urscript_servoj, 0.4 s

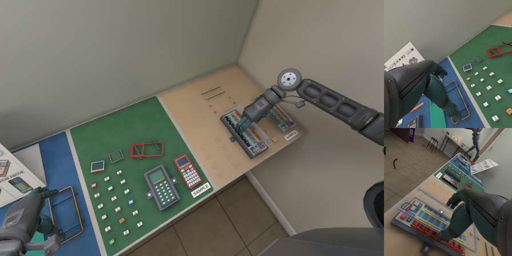R joints -17 58 2 105 94 -77 -84, 350 -369 902, 0 2 -100, 1 100 2, 72, tips 15 3 124, 24 90 125, 7 90 125, -10 42 56. L joints -31 46 9 142 26 -71 32, 367 312 979, 0 1 -100, -100 0 0, 96, tips 15 12 123, 21 -106 124, 4 -106 125, -13 -107 122. Torso joints 452. Base. Camera 184 50 1499, 39 -30 -87, -51 -86 7
servoj([-0.2961, 1.0093, 0.0402, 1.8366, 1.6411, -1.3487, -1.4710]) # right
rq_move(65) # right
set_thumb([0.015, 0.003, 0.124]) # right
set_index([0.024, 0.090, 0.125]) # right
set_middle([0.007, 0.090, 0.125]) # right
set_ring([-0.010, 0.042, 0.056]) # right
servoj([-0.5386, 0.8045, 0.1575, 2.4753, 0.4494, -1.2313, 0.5556]) # left
rq_move(0) # left
set_thumb([0.015, 0.012, 0.123]) # left
set_index([0.021, -0.106, 0.124]) # left
set_middle([0.004, -0.106, 0.125]) # left
set_ring([-0.013, -0.107, 0.122]) # left
set_torso([0.452])
set_base([0.000, 0.000, 0.0000])

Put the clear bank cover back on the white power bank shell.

servoj([-0.2986, 1.0125, 0.0405, 1.8360, 1.6354, -1.3484, -1.4700]) # right
rq_move(103) # right
set_thumb([0.015, 0.018, 0.124]) # right
set_index([0.023, 0.082, 0.125]) # right
set_middle([0.007, 0.082, 0.124]) # right
servoj([-0.5378, 0.8048, 0.1564, 2.4755, 0.4482, -1.2322, 0.5562]) # left
